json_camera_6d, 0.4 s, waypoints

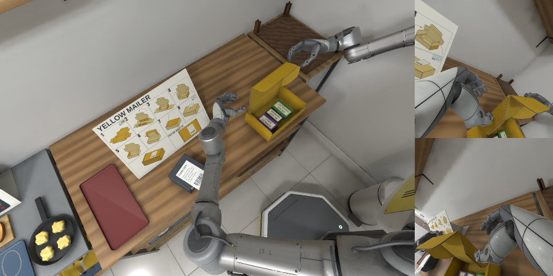R 397 -343 951, -65 76 5, -68 -61 41, 47, tips 13 19 134, 25 82 135, 6 82 136, -12 83 131. L 126 -146 871, 82 -32 48, 54 71 -45, 48, tips 13 -19 134, 24 -83 135, 6 -83 135, -11 -83 131. Base. Camera 916, -5 -43 -90
{"right": {"position": [0.397, -0.343, 0.951], "rotation": [-0.341, -0.240, -0.909, -0.676, -0.609, 0.414], "gripper": 0.047, "thumb": [0.013, 0.019, 0.134], "index": [0.025, 0.082, 0.135], "middle": [0.006, 0.082, 0.136], "ring": [-0.012, 0.083, 0.131]}, "left": {"position": [0.126, -0.146, 0.871], "rotation": [0.194, -0.628, -0.753, 0.536, 0.711, -0.455], "gripper": 0.048, "thumb": [0.013, -0.019, 0.134], "index": [0.024, -0.083, 0.135], "middle": [0.006, -0.083, 0.135], "ring": [-0.011, -0.083, 0.131]}, "base": [0.000, 0.000, 0.000]}

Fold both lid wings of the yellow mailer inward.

{"right": {"position": [0.397, -0.343, 0.952], "rotation": [-0.341, -0.239, -0.909, -0.676, -0.610, 0.414], "gripper": 0.047, "thumb": [0.014, 0.019, 0.134], "index": [0.025, 0.082, 0.136], "middle": [0.006, 0.083, 0.136], "ring": [-0.012, 0.083, 0.131]}, "left": {"position": [0.140, -0.062, 0.860], "rotation": [0.538, -0.462, -0.705, 0.389, 0.878, -0.279], "gripper": 0.048, "thumb": [0.013, -0.019, 0.134], "index": [0.024, -0.083, 0.135], "middle": [0.007, -0.083, 0.135], "ring": [-0.011, -0.083, 0.131]}, "base": [0.000, 0.000, 0.000]}
